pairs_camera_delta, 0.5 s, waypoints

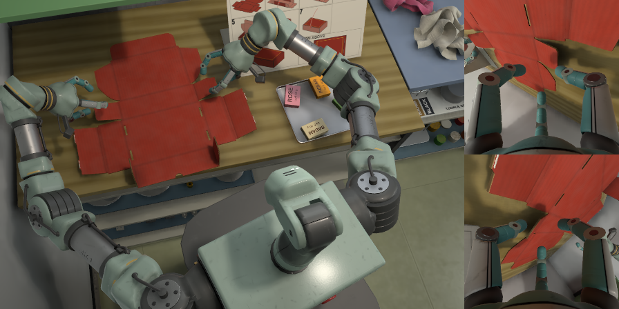R -54 -215 1257, -65 53 55, -65 -2 -76, 59, tips 0 -36 146, 33 19 147, -33 19 147. L -386 -145 1186, 43 -6 90, -60 73 33, 57, tips 0 34 146, 32 -19 147, -33 -19 147. Base. Camera 1116, 4 -40 -91

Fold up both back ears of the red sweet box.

R: position x=-56 y=+2 z=-40 rotation rx=-2.7 ry=-5.7 rz=+2.4 grip=+1 thumb thumb_x=+0 thumb_y=-2 thumb_z=+0 index index_x=+0 index_y=+0 index_z=+0 middle middle_x=+0 middle_y=+0 middle_z=+0 | L: position x=+25 y=-3 z=+10 rotation rx=+6.1 ry=+6.0 rz=-2.6 grip=+3 thumb thumb_x=+0 thumb_y=+4 thumb_z=+1 index index_x=+0 index_y=+0 index_z=+0 middle middle_x=+0 middle_y=+0 middle_z=+0 | base forward=+0 left=+0 turn_left=+0.0
